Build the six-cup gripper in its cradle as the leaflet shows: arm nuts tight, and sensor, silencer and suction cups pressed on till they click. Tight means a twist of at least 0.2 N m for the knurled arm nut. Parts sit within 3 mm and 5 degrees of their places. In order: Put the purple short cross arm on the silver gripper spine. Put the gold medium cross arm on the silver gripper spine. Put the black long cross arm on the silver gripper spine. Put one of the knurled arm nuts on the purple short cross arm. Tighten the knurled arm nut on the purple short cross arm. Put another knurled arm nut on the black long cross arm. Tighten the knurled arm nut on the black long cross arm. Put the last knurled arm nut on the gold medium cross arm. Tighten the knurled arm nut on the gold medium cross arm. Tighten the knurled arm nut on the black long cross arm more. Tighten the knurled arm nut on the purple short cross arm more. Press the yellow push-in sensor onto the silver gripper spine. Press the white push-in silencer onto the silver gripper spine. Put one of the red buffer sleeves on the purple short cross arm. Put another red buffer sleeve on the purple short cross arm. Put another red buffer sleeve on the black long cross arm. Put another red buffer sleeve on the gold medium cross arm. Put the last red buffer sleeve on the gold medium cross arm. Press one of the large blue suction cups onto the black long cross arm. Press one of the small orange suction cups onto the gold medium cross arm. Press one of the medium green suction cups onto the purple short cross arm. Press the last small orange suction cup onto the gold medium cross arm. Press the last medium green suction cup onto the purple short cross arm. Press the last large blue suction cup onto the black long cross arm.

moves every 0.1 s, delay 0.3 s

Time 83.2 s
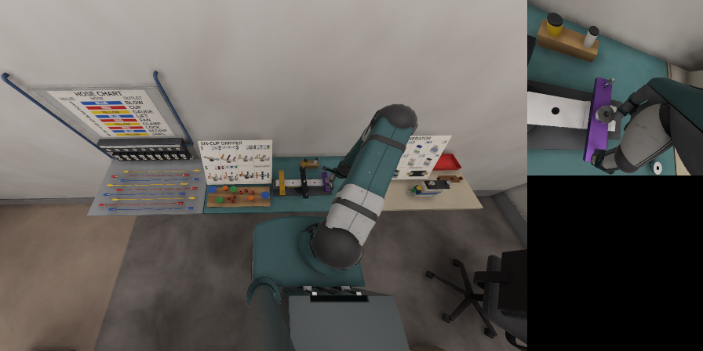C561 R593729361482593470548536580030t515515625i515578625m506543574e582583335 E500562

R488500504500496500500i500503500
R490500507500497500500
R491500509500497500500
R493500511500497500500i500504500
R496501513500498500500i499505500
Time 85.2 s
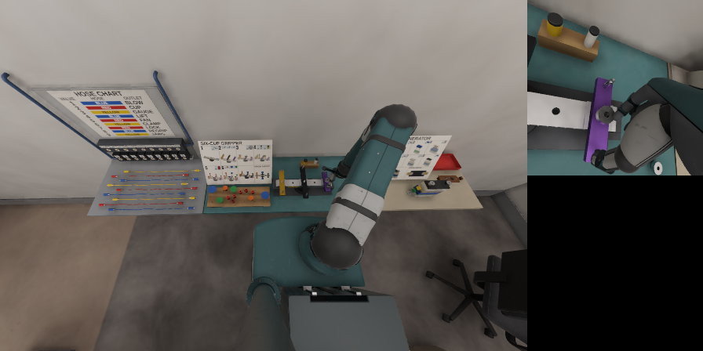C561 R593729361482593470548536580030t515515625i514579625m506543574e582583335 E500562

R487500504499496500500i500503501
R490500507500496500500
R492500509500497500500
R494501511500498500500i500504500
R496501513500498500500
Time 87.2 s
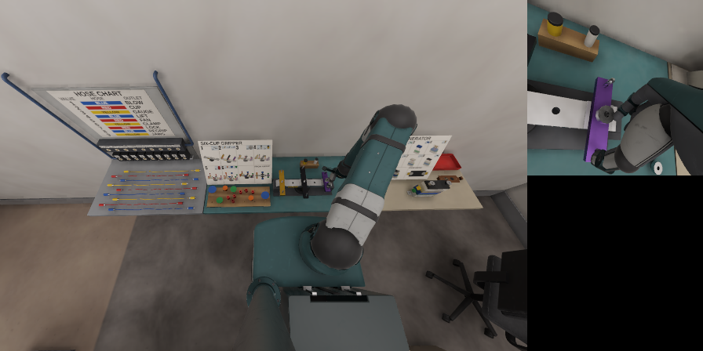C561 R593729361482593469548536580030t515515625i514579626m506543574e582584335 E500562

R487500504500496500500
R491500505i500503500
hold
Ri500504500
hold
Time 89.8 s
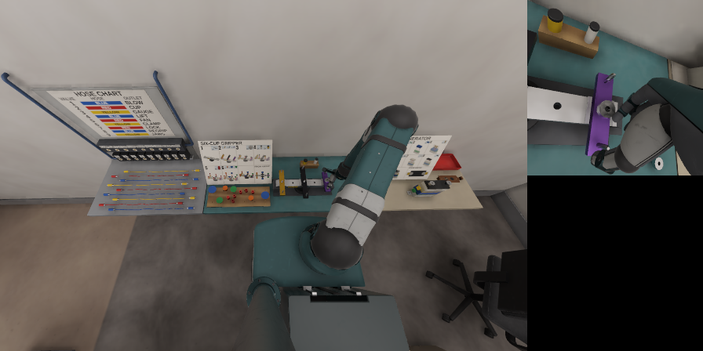C561 R592729360481593470549536580029t515515625i515576625m506543574e582583335 E500562

R490500507500497500500
R491500509500497500500i500504501
R493501511500497500500
R496501513499497500500i500505501
R499501515i500506500
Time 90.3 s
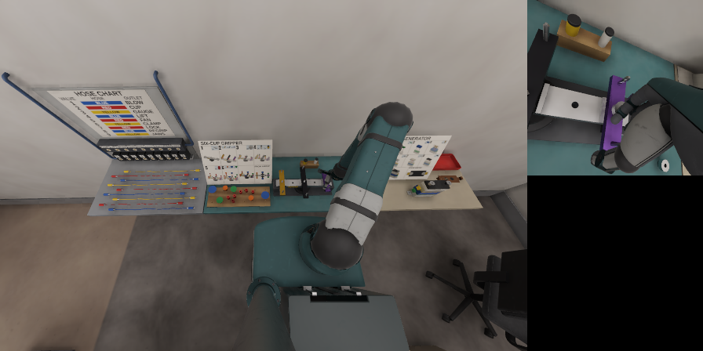C561 R586729362483594469544535583028t515516625i515574625m506543574e578583338 E500562

R502500516500499500500
R506500512i499505500
R510500505500502500500i499500500
R512500499500503500500i500498500
R510500495500503500500
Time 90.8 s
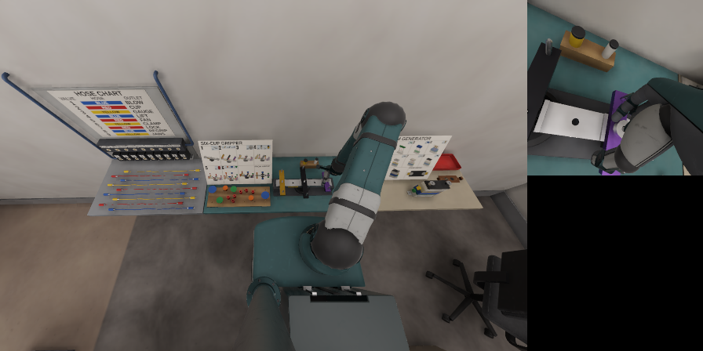C561 R586729368484593468541536584031t515516625i515580625m506543574e576585339 E500562

R508500494500502500500
R508500492500502500500i499497500
R508500489500503500500i499495500
R506500487500503500500
R503501484500502500500i500492499
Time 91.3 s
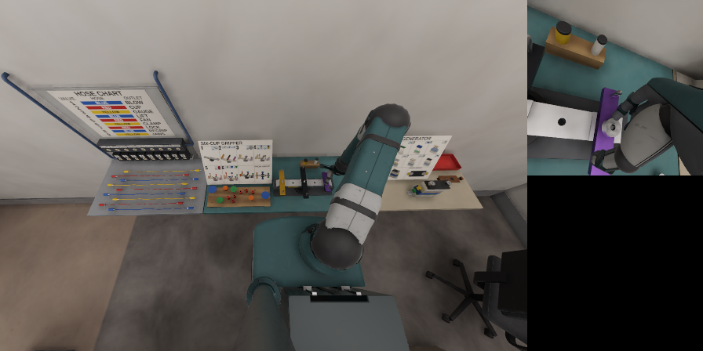C561 R592729367483593469545536582032t515516625i516582626m506543574e580585337 E500562

R500501482499502500500i500491499
R494500484i501491499
R488500491500499500500
R486500499500497500500i500501501
R487500504500496500500i500503501
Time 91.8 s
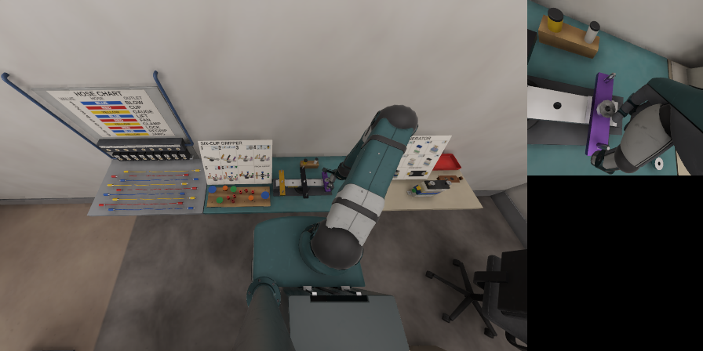C561 R592729360481593469548536580029t515515625i515575625m506543574e582584335 E500562

R490500507500496500500
R491500509500497500500i500504500
R493501511500498500500
R496501513500498500500i500505500
R499500515500498500500i500506500
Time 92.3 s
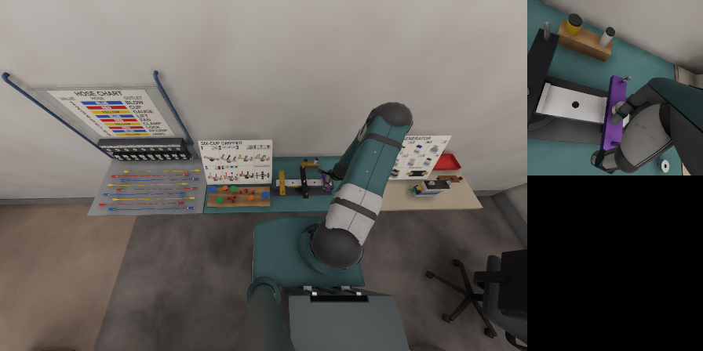C561 R586729361483593469544535583028t515516625i515574625m506543574e578583338 E500562

R502500516
R506500512
R511500505500502500500i500499500
R513500501500503500500
R513500500500503500500
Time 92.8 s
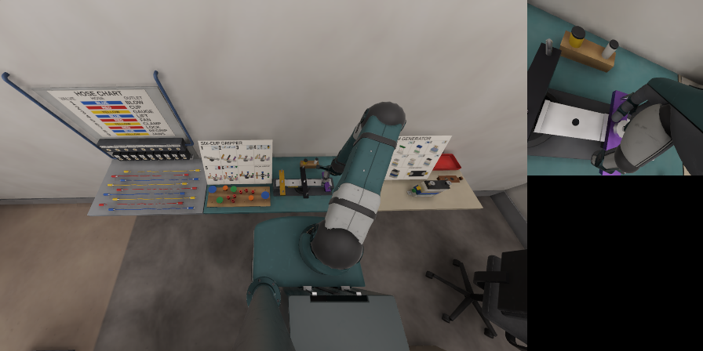C561 R586729368484593468542536584031t515516625i515580625m506543574e576585339 E500562

R510500501502502499500i500499500
R505502500505501497500
R501504500509500495500
R500505500512500494500
R500505499513500493500
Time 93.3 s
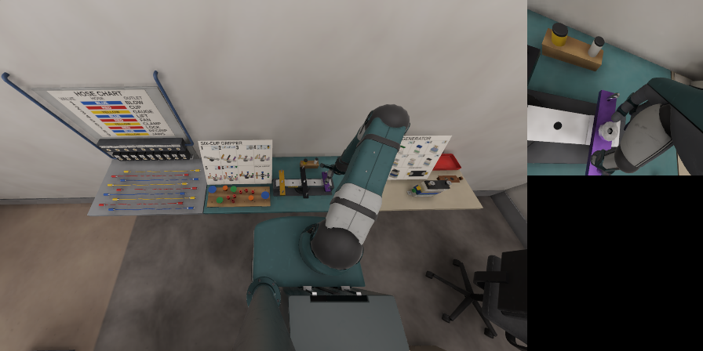C561 R592730369484595472546532583030t515516625i515578625m506543574e579586338 E500562

R500506499513500493500
R500505500512500493500
R500504500510500494500
R500503499507500496500
hold
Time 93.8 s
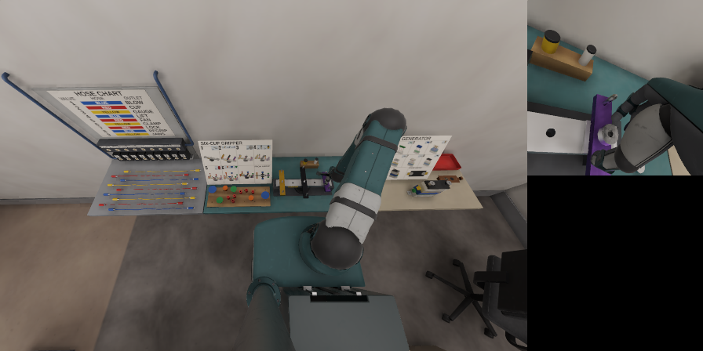C561 R592733370497600494548507587030t515516625i515578625m506543574e580590339 E500562

hold
hold
Rt500506499i500495500
hold
Rt500505500
Rt500503500i500496500
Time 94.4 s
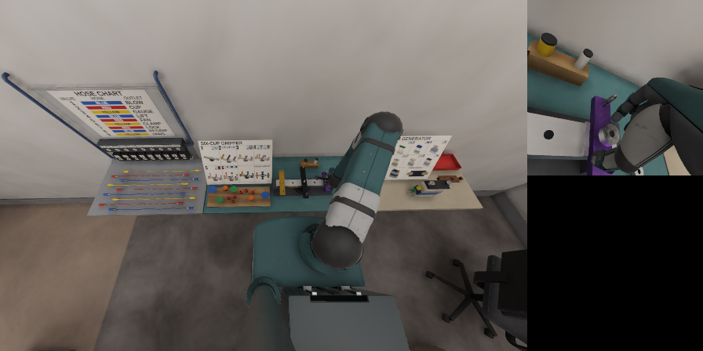C561 R592734370500600500548500588028t515517625i515577625m506543574e580593339 E500562

Rt500503500i500496500
Rt500504500i500496500
Ri499496500
Rt500504500i499496500
Rt500504500i500495500
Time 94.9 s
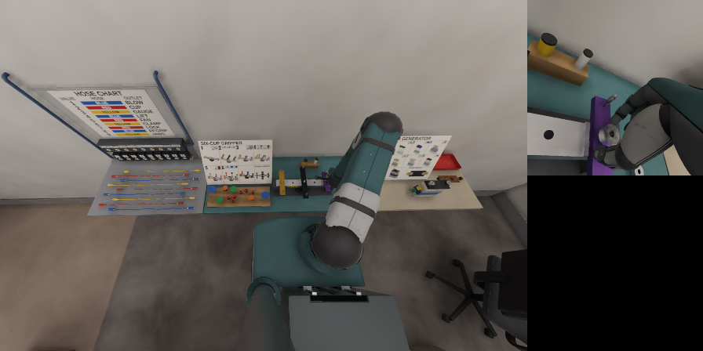C561 R592733370500600500548500588018t515523624i516571625m506543574e580593339 E500562

Rt500504500i500495500
Rt500504500i500495500
Rt500501500i500499500
Rt500503499i500496499m500500499
Rt500504498i501494498m501500497
Rt500506499i501493499
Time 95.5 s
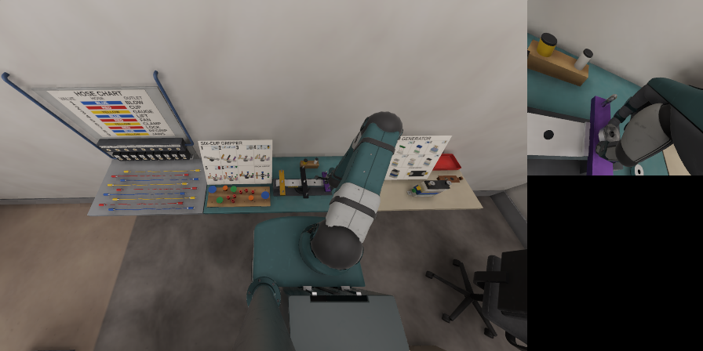C561 R593734370500600500548500588010t515528624i515565625m506543572e580593339 E500562

Ri501494499m500500497
Rm500500497
Rm500500497
Rm500500497
hold
hold
Rm500501498
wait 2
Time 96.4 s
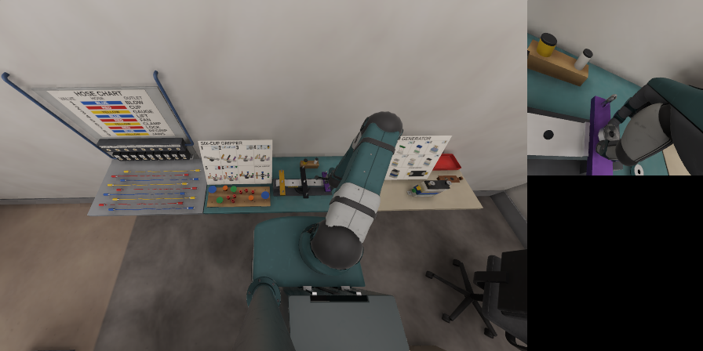C561 R593733370500600500548500588010t515529624i515565626m507544567e580593339 E500562

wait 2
Rt500502499i500498499m500500501
Rt500496500i500504500m500500502
Rt498495500i501504500m500500503
Rt493497500i507502500m500500503
Rt487502500i512498500m500500503
Rt485507500i514494500
Rt490508500i510493500m500500502
Rt497508500i503493500
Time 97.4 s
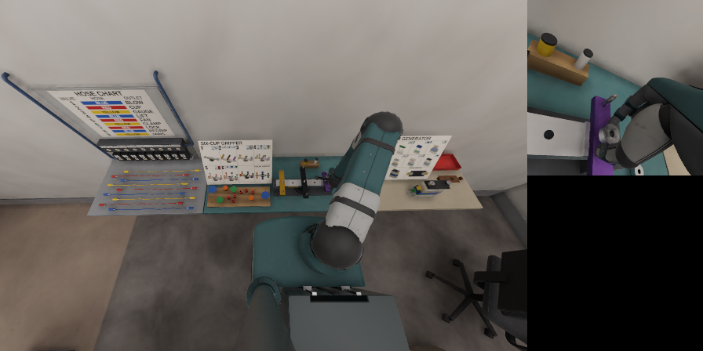C561 R592734370500600500548500588016t511525624i520569626m507544569e580593339 E500562

Rt504508500i497492499
Rt506508500i495492499m500500501
Rt506505500i496495499
Rt506504500i496497499
Rt507503499i496497498
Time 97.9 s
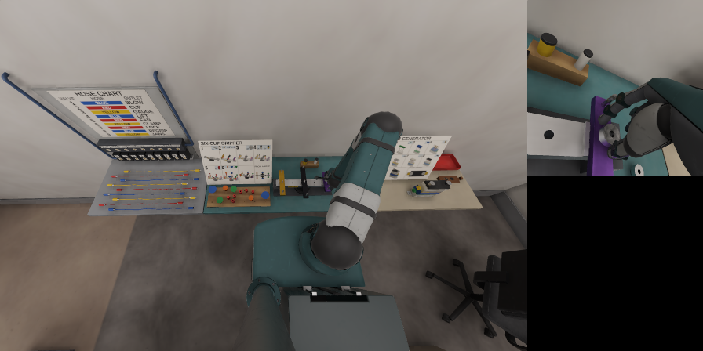C561 R592733370500600500548500588002t500535625i529559626m507544572e580593339 E500562

Rt509502499i495498498m500500501
Rt510502499i494498498
Rt511503499i493497499
Rt511504499i493496499
Rt511506499i494495499
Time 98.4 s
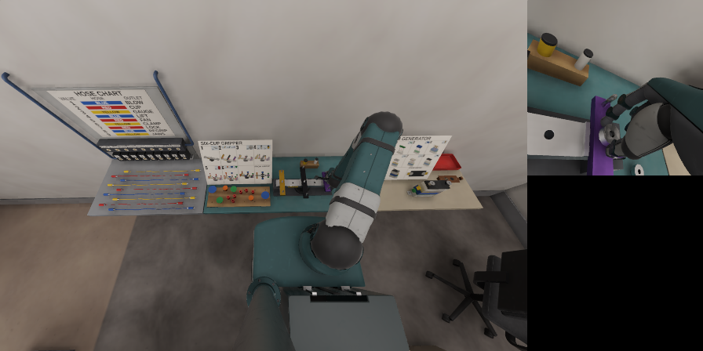C561 R592734370500600500548500588005t504532625i525561626m507544573e580593339 E500562

hold
Rt505499500i498501500
Rt503496499i499504499
Rt502496499
Rt496497500i503503500
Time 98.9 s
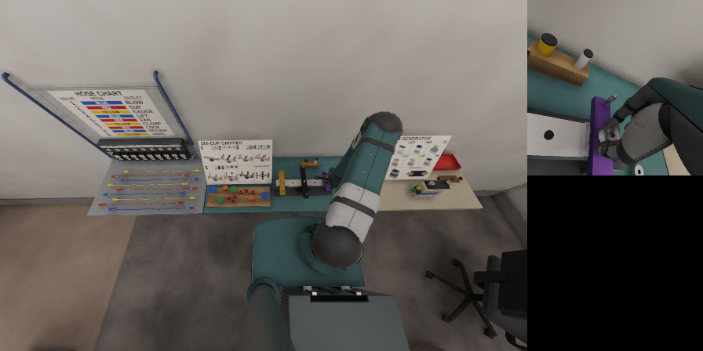C561 R592733370500600500548500588011t515529625i515565626m507544573e580593339 E500562

Rt488500500i510500500
Rt484505500i515495500
Rt485508500i513493500
Rt493508500i506492500
Rt501509499i499492499
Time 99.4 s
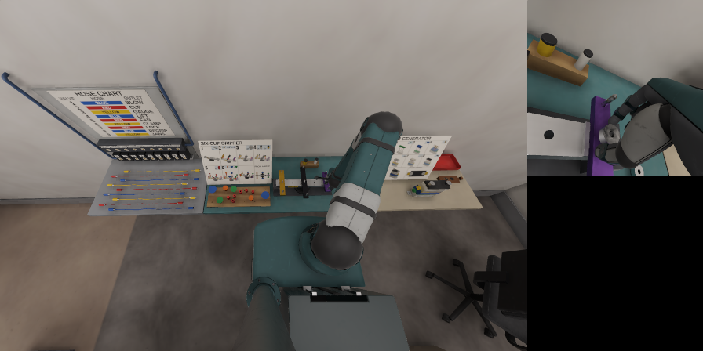C561 R592733370500600500548500588016t509525625i522569626m507544573e580593339 E500562

Rt506509499i495492498
Rt507505500i496494499
Ri497496499
Rt507503500i496497499
Rt508503499i495498498
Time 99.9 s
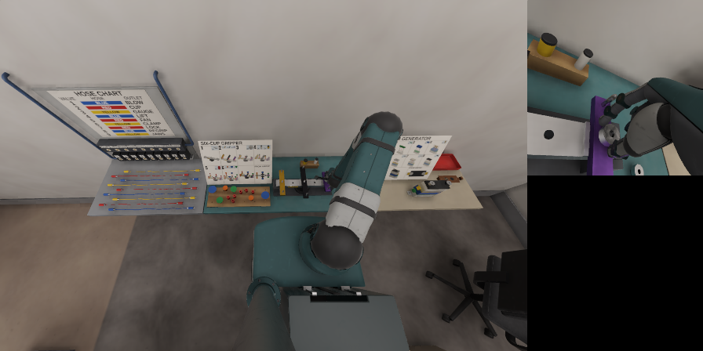C561 R592734370500600500548500588002t500535624i529559625m507544573e580593339 E500562

Rt510502499i494498499
Rt511503499i493497499
R500500500t512504499i493496499
Rt511505498i493495498
Rt509506498
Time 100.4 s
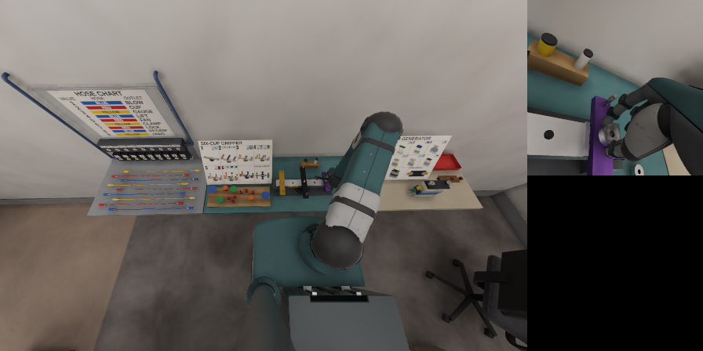C561 R592734370500600500548500588007t505531625i524562626m507544573e580593339 E500562

Rt505500500i497500500
Rt503498500i499503500
Rt502496500i499504500
Rt498497500i501503500
Rt491499500i507501500
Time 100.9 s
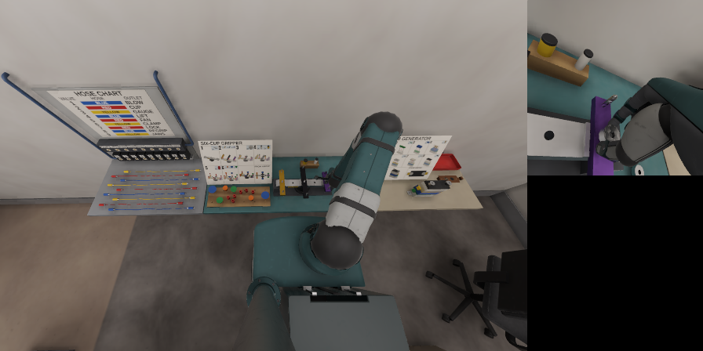C561 R592734370500600500548500588012t516528625i515566626m507544573e580593339 E500562

Rt485503500i514497500
Rt484507500i515493500
Rt490508499i509492499
Rt499509499i502492499
Rt505509499i497492498
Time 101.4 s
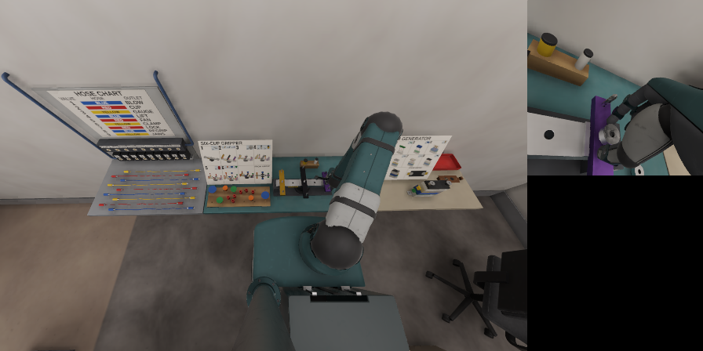C561 R592734370500600500548500588015t505526625i525568626m507544573e580593339 E500562

Rt506508500i495493499
Rt506505500i496496499
Rt507504500i496497499
Rt508503500i496497499
Rt509503499i494498498
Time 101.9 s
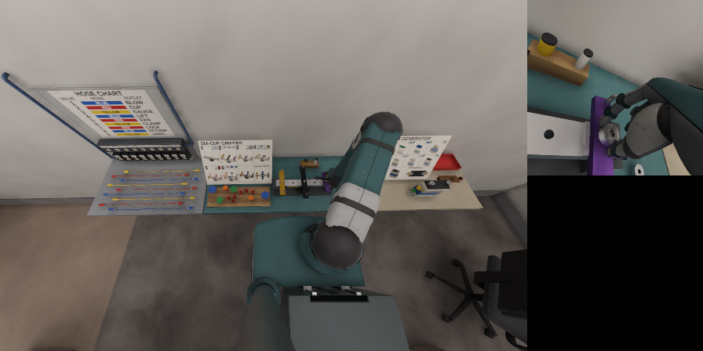C561 R592734370500600500548500588002t501534625i529559626m507544573e580593339 E500562

Rt510503499i493498499
Rt511504498i493497498
Rt511505498i493496498
Rt510506498
Ri497494499
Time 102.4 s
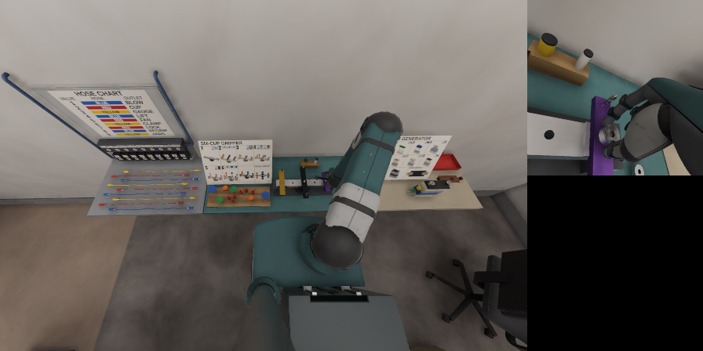C561 R592734370500600500548500588009t507530625i522563626m507544573e580593339 E500562

Rt504499500i498502500
Rt503496500i499505500
Rt501496500
Rt495498500i505503500
R500500500t487502500i511498500
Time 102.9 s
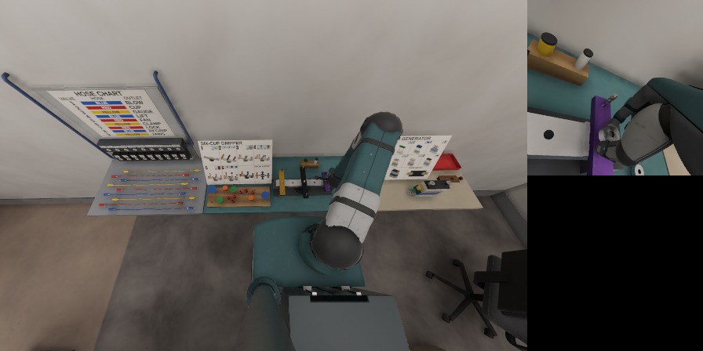C561 R592734370500600500548500588012t515528625i515566626m507544573e580593339 E500562

Rt483506500i515494500
Rt487508500i512492500
Rt495508500i505493500
Rt503508499i499492499
Rt506508499i495492498
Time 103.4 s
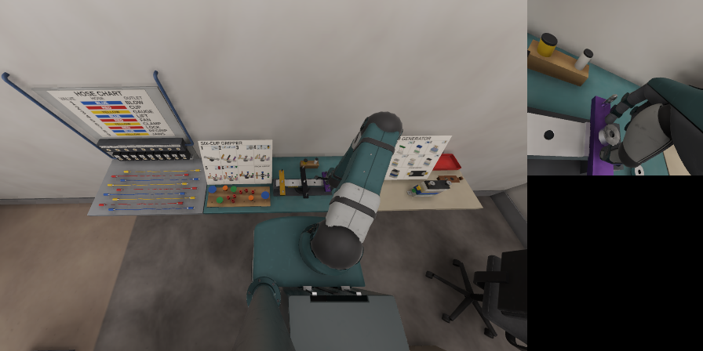C561 R592734370500600500548500588012t502528625i528566626m507544573e580593339 E500562

Rt507505500i496495499
Ri497497499
Rt507503500i496498499
Rt509503499i495499499
Rt510503499i494499499
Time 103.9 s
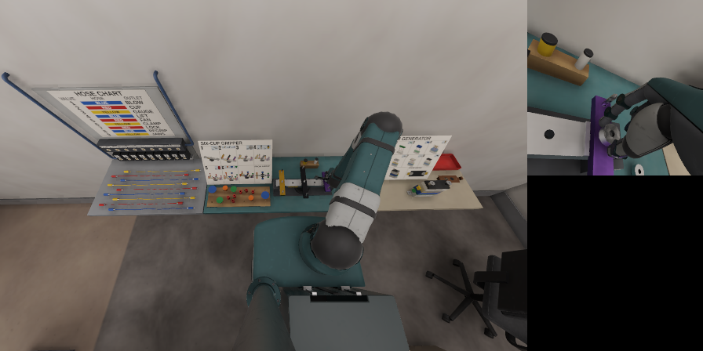C561 R592734370500600500548500588002t501534625i528558625m507544573e580593339 E500562

Rt510503499i493498499
Rt511504499i493497499
Rt511505498i494496498
hold
Rt505500500i498501500
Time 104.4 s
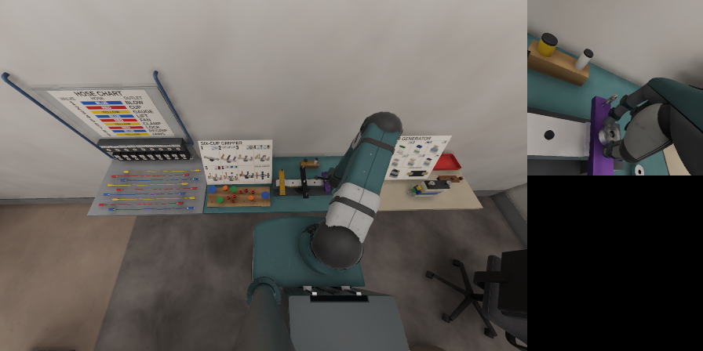C561 R592734370500600500548500588009t508530625i521563626m507544573e580593339 E500562

Rt503497500i498504500
Rt502496500i499505500
Rt497497500i502504500
Rt490499500i509501500
Rt484504500i514496500
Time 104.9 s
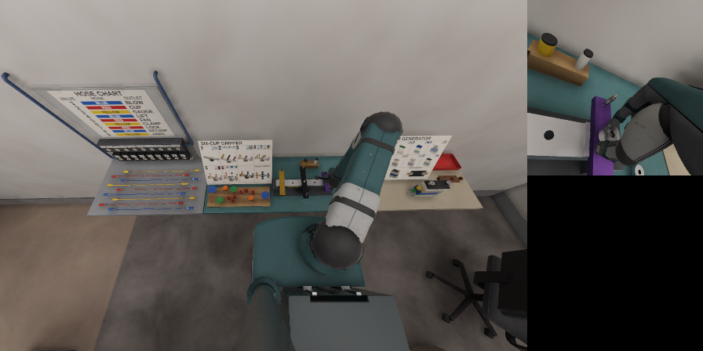C561 R592734370500600500548500588013t516527625i515567626m507544573e580593339 E500562

Rt485508500i514492500
Rt492508500i508492500
Rt500509499i501492499
Rt506509499i496492498
Rt506507499i495493498
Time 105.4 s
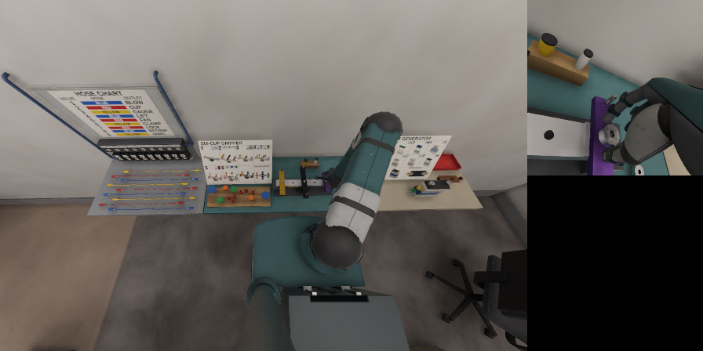C561 R592734370500600500548500588010t499529625i530564626m507544573e580593339 E500562

Rt506504500i496496499
Rt506503500i496497500
Rt508502499i496498499
Rt510502499i495499499
Rt511503499i494498498
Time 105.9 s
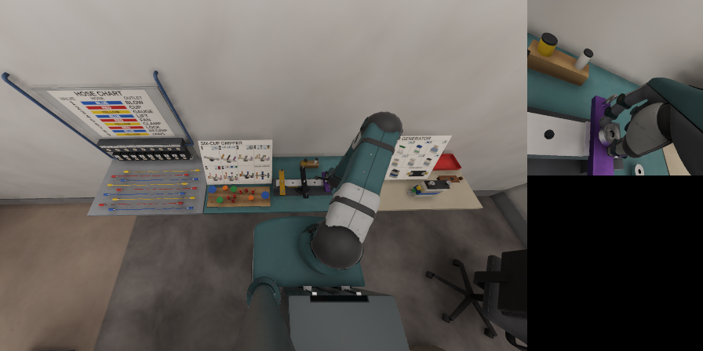C561 R592734370500600500548500588002t501535625i528558625m507544573e580593339 E500562

Rt511504499i493498499
Rt511505499i493496499
Rt510506499i495495499
Rt508507498
Rt504498500i498502500
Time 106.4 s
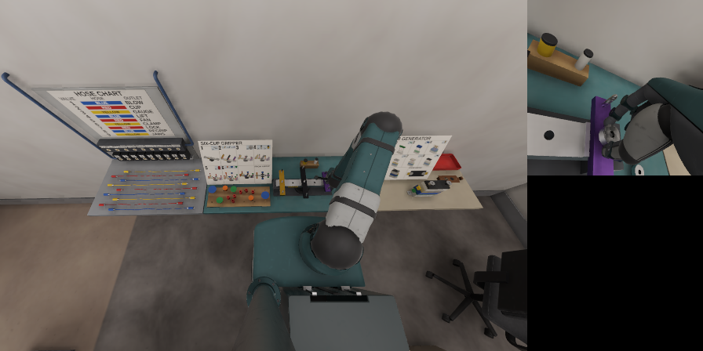C561 R592734370500600500548500588010t509529625i520564626m507544573e580593339 E500562

Rt503495500i499505500
Rt500496500
Rt493498500i506502500
Rt486503500i513497500
Rt483507499i515493499
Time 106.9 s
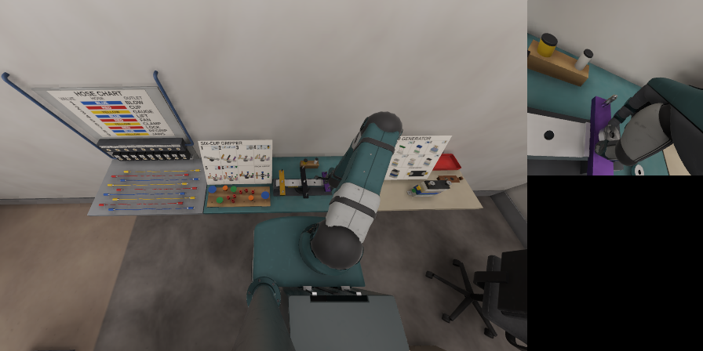C561 R592734370500600500548500588015t517526625i515568626m507544573e580593339 E500562

Rt489508499i511492499
Rt496508499i503493499
Rt503508500i497493499
Rt506508500i495492499
Rt506505500i496495499
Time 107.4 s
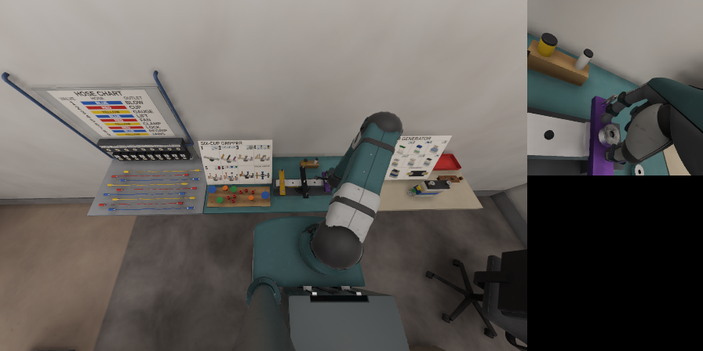C561 R592734370500600500548500588007t499531624i531562626m507544573e580593339 E500562

Rt507504500i497497499
Rt507503500i496497499
Rt509503499i495498498
Rt510503499i493498499
Rt511503499i493498499
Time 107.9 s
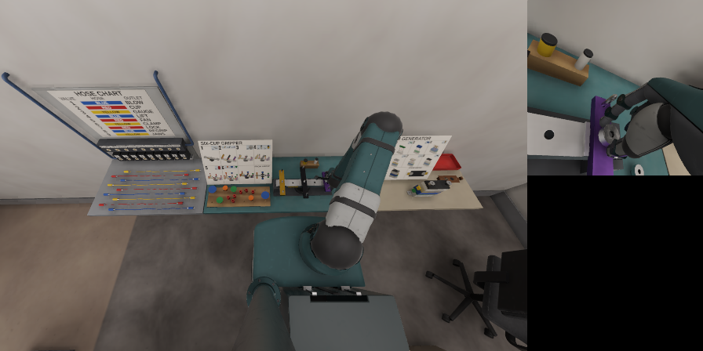C561 R592734370500600500548500588003t502534625i528559626m507544573e580593339 E500562

Rt511504499i493496499
Rt511506498i494495498
Rt509507498
Rt505499500i498501500
Rt503496500i499504500
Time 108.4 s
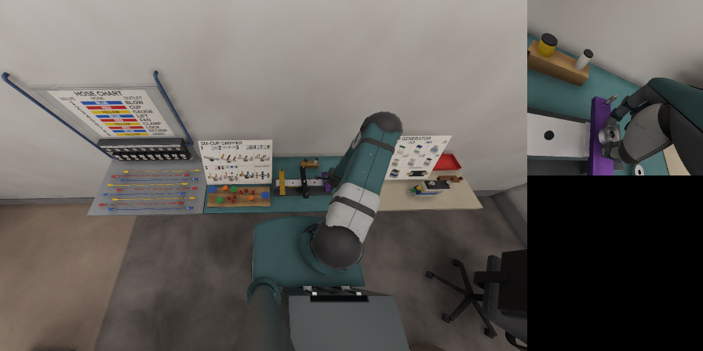C561 R592734370500600500548500588010t510529625i518564626m507544573e580593339 E500562

Ri499504500
Rt496497500i504503500
Rt489500500i511500500
Rt484505500i515495500
Rt485508500i513493500
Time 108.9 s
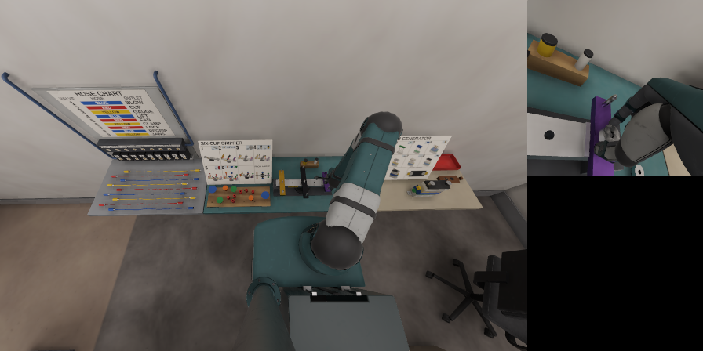C561 R592734370500600500548500588016t517525625i515568626m507544573e580593339 E500562

Rt493508499i506492499
Rt501509499i499492499
Rt506509499i495492498
Rt507505500
hold
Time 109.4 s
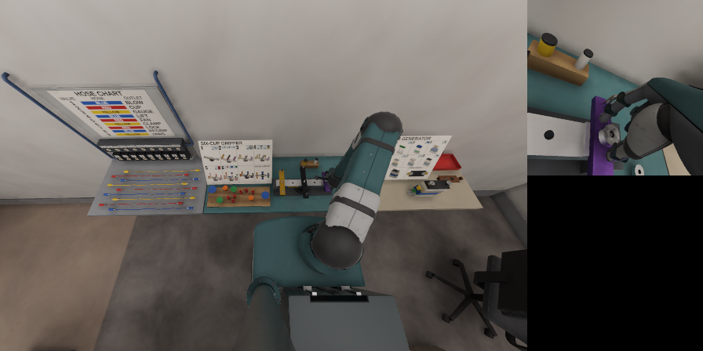C561 R592734370500600500548500588005t499533625i531561626m507544573e580593339 E500562

Rt507503500i496497499
Rt508503500i495498499
Rt510502499i494498499
R500501500t511503499i493498499
Rt512504499i493497499
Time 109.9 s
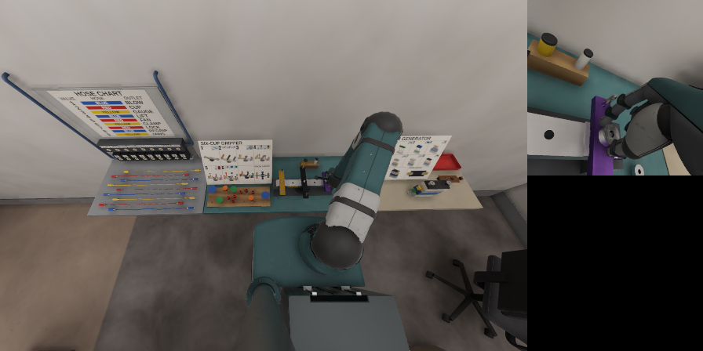C561 R592734370500600500548500588004t502533625i527560626m507544573e580593339 E500562

Rt511505499i493496499
Rt511506499
Rt508499500i497501500
Rt506497500i498503500
Rt504496499i499505499
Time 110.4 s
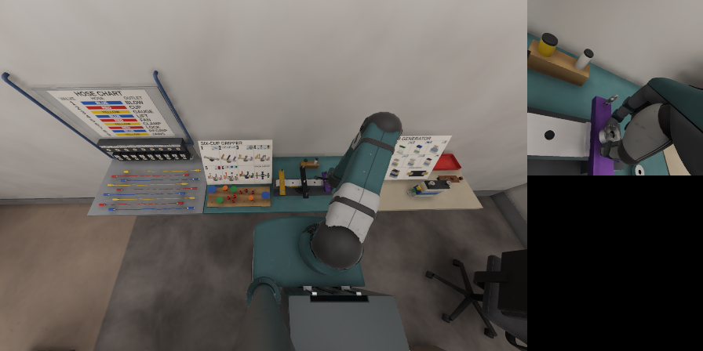C561 R592734370500600500548500588010t511529625i516564626m507544573e580593339 E500562

Rt499497499i501504499
Rt491499500i507502500
Rt485503500i514497500
Rt484507500i515493500
Rt490508500i509492500
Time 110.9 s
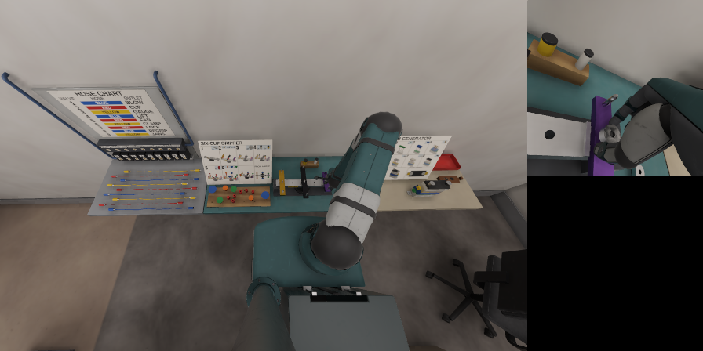C561 R592734370500600500548500588017t514525624i517569626m507544573e580593339 E500562

Rt498508500i502492499
Rt504509500i496492499
Rt506508499i495492498
Rt506505500i496496499
Rt507503500i497498499
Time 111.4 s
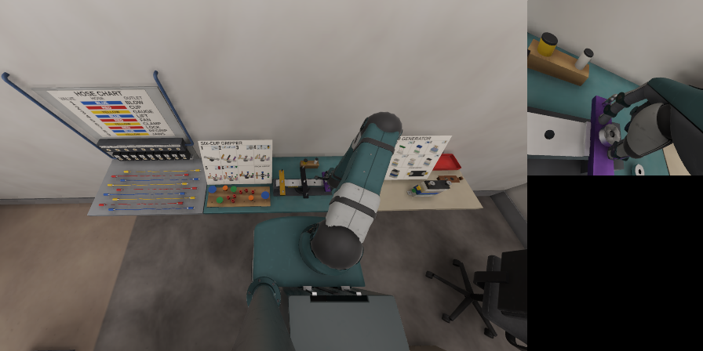C561 R592734370500600500548500588002t500534625i530559625m507544573e580593339 E500562

Rt508502500i496498499
Rt510502499i495499499
Rt511502499i493499499
Rt513503499i493499499
Rt513504499i493498499
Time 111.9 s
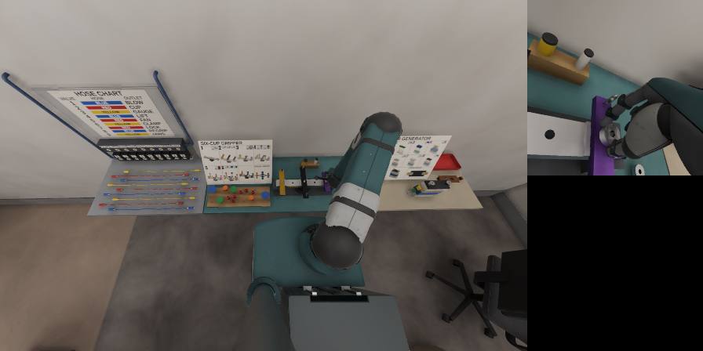C561 R592734370500600500548500588004t502533624i526560626m507544573e580593339 E500562

Rt514505499i495497499
Ri496496499
Rt509505499i498497499
Rt503499500i498502500
Rt502495500i498506500
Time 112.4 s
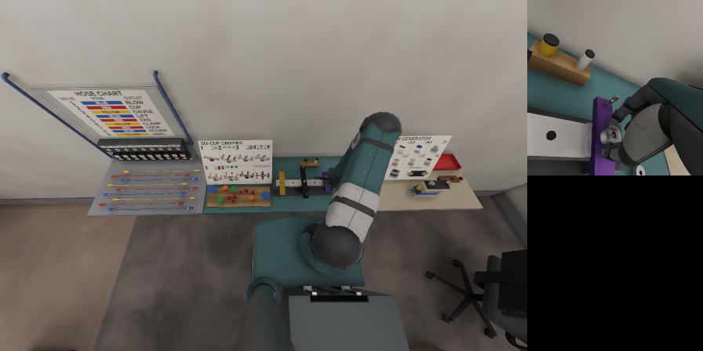C561 R592734370500600500548500588009t514529624i517564626m507544573e580593339 E500562

hold
hold
Rt499498500
Ri501501500
Rt500501500i500499500
